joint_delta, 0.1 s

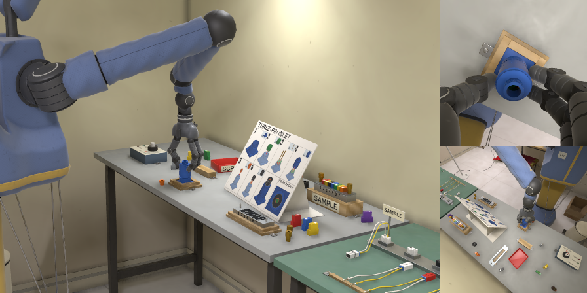R joints 114 29 -128 115 -59 8 -116, 688 -139 86, 0 0 -100, 29 -96 0, 39, tips 0 -32 176, 15 29 178, -15 29 178. Torso joints 650. Camera -1012 -2245 859, 65 72 -25, 75 -66 1

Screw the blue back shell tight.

R496500503501497495532482t500517495i500487496m500488496
